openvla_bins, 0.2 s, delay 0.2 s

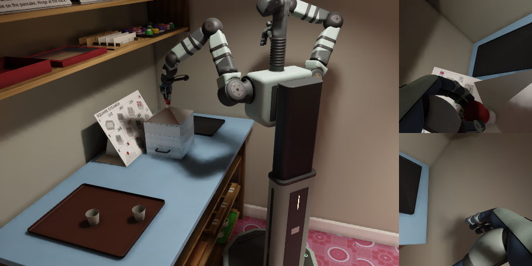R 366 -473 1846, 3 91 41, -44 -35 83, 81, tips 13 -10 103, 18 89 104, 3 90 105, -11 90 102. L -165 -179 1776, 2 91 42, 41 38 -83, 27, tips 12 -18 105, 20 -58 105, 5 -58 106, -9 -36 48. Base. Camera 863, -3 -91 -42

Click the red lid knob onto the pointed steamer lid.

128 128 128 128 128 128 255 128 128 128 128 128 128 128 128 128 128 128 128 128 132 130 128 128 128 36 128 128 128 128 128 128 128 128 128 128 128 128 128 128 128
